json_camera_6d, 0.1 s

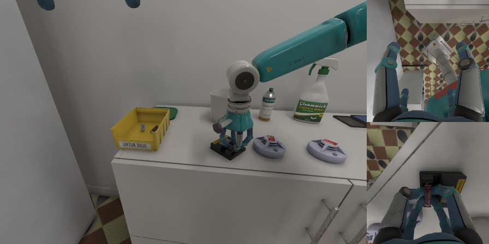R 161 73 491, 9 86 50, 7 -51 86, 13, tips 0 -13 122, 14 0 122, 0 14 122, -14 0 121. L -113 -115 127, 0 90 44, 79 -27 55, 126, tips 0 73 123, 73 0 123, 0 -73 123, -73 0 123. Camera 312, 0 -90 -44
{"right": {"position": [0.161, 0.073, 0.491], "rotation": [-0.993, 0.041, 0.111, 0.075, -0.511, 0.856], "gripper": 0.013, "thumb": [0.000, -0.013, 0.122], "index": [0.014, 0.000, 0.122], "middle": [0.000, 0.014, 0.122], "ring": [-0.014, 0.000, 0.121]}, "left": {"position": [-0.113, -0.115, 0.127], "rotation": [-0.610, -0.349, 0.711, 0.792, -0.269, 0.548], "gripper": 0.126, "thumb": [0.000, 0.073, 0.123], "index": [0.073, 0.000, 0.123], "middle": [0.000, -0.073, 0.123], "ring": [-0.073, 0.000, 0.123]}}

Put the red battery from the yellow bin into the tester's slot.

{"right": {"position": [0.163, 0.083, 0.495], "rotation": [-0.993, 0.041, 0.108, 0.073, -0.501, 0.862], "gripper": 0.000, "thumb": [0.000, 0.015, 0.101], "index": [-0.023, 0.001, 0.089], "middle": [0.002, -0.023, 0.089], "ring": [0.022, 0.000, 0.091]}, "left": {"position": [-0.112, -0.116, 0.129], "rotation": [-0.610, -0.349, 0.711, 0.792, -0.268, 0.548], "gripper": 0.126, "thumb": [0.000, 0.073, 0.123], "index": [0.073, 0.000, 0.123], "middle": [0.000, -0.073, 0.123], "ring": [-0.073, 0.000, 0.123]}}
